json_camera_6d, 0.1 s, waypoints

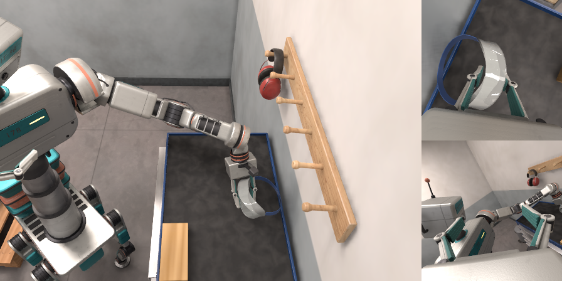R -457 -10 755, 35 -64 69, 87 49 1, 144. L 126 218 1242, 15 88 44, -96 23 -14, 47. Camera 1133, 4 -67 -74
{"right": {"position": [-0.457, -0.010, 0.755], "rotation": [0.340, -0.600, -0.724, 0.874, 0.485, 0.009], "gripper": 0.144}, "left": {"position": [0.126, 0.218, 1.242], "rotation": [0.230, 0.405, -0.885, -0.962, 0.232, -0.144], "gripper": 0.047}}

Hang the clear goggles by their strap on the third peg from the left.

{"right": {"position": [-0.457, -0.010, 0.755], "rotation": [0.341, -0.600, -0.723, 0.874, 0.486, 0.009], "gripper": 0.144}, "left": {"position": [0.124, 0.182, 1.217], "rotation": [0.064, 0.397, -0.916, -0.883, 0.449, 0.133], "gripper": 0.038}}
